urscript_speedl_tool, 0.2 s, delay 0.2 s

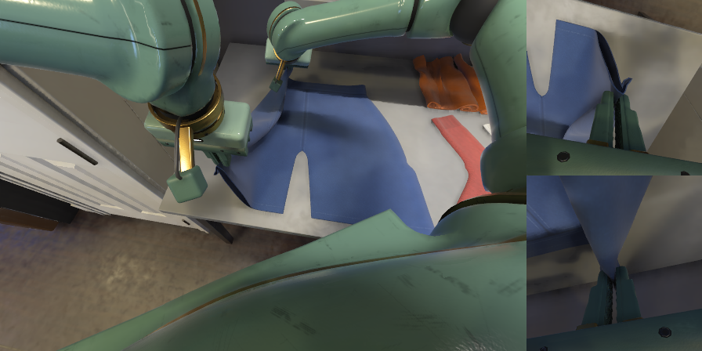R 73 360 555, 10 74 66, -99 0 16, 6. L -70 273 172, 3 99 15, -99 0 15, 5. Base. Head -21 63. Camera 449, 0 89 45, 100 0 0

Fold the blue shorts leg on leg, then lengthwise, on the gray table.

speedl(in_tool([-0.008, -0.057, -0.030, 0.00, 0.00, 0.00]), a=5) # right
rq_move(240) # right
speedl(in_tool([-0.016, -0.087, -0.075, 0.01, 0.16, -0.01]), a=5) # left
rq_move(255) # left
set_base([0.000, 0.000, 0.00])
set_head([0.00, 0.00])
